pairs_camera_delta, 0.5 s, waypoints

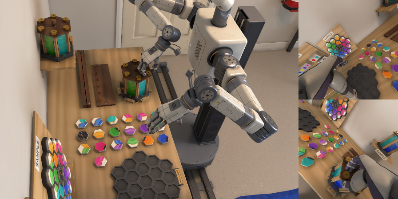R -4 -139 1520, -10 67 74, -89 27 -37, 32, tips 15 23 124, 24 70 125, 7 70 125, -10 40 65, -22 40 58. L 58 91 1130, -11 66 74, 97 -8 22, 96, tips 15 12 123, 21 -106 124, 4 -106 125, -13 -107 122, -28 -104 102. Base. Camera 1197, 11 -66 -74

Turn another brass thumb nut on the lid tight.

R: position x=-8 y=-10 z=-28 rotation rx=+4.2 ry=-24.9 rz=-27.6 grip=+2 thumb thumb_x=+0 thumb_y=-1 thumb_z=+0 index index_x=+0 index_y=+1 index_z=+0 middle middle_x=+0 middle_y=+1 middle_z=+0 ring ring_x=+0 ring_y=+0 ring_z=+1 little little_x=+0 little_y=+0 little_z=+1 | L: position x=+0 y=+0 z=+0 | base forward=+0 left=+0 turn_left=+0.0
